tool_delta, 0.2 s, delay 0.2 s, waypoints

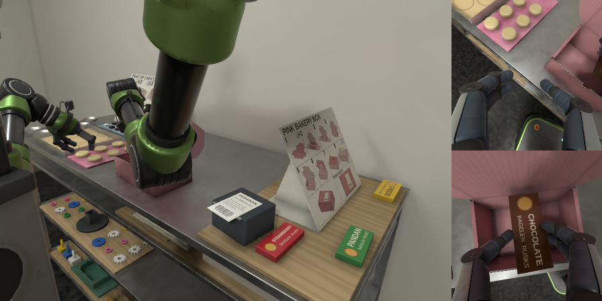R -253 343 924, 34 89 30, 72 -4 -69, 48, tips 0 -29 145, 12 32 146, -12 39 147. L -450 323 868, 5 79 61, 100 0 -7, 44, tips 0 31 145, 12 -30 146, -12 -29 146. Base. Camera 463, 1 35 94, 100 -2 0

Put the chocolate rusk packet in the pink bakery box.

R484496543495508502485t500511498i500492498m500491499 L500501500500500500501t500501500i500500500m500500500 B500499500
